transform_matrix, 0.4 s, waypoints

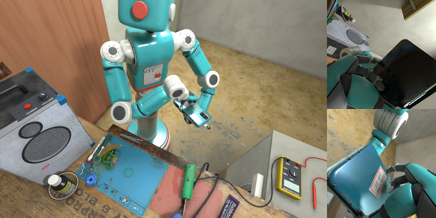R 288 76 109, 21 5 -98, -21 98 1, 49, tips 9 -9 79, 11 70 80, 4 29 43, -7 27 39, -14 27 35. L 328 84 99, 7 0 100, -14 99 1, 49, tips 10 10 79, 14 -72 81, 4 -25 69, -7 -25 69, -17 -62 71. Camera 601 -220 651, -50 29 -81, 41 91 7
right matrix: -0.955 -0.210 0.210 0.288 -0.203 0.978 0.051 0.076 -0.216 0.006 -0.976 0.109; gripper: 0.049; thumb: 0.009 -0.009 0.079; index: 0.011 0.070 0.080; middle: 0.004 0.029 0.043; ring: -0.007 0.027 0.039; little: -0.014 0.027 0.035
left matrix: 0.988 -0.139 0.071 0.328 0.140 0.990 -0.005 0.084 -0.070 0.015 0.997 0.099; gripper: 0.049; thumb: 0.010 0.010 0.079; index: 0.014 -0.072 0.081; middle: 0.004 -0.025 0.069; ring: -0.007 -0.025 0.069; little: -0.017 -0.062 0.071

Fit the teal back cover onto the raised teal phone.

right matrix: -0.961 -0.200 0.190 0.288 -0.191 0.979 0.065 0.077 -0.199 0.026 -0.980 0.109; gripper: 0.034; thumb: 0.008 -0.003 0.080; index: 0.011 0.060 0.082
left matrix: 0.988 -0.139 0.072 0.328 0.140 0.990 -0.005 0.084 -0.070 0.015 0.997 0.099; gripper: 0.034; thumb: 0.010 0.008 0.079; index: 0.014 -0.068 0.082; ring: -0.007 -0.026 0.070; little: -0.017 -0.062 0.070
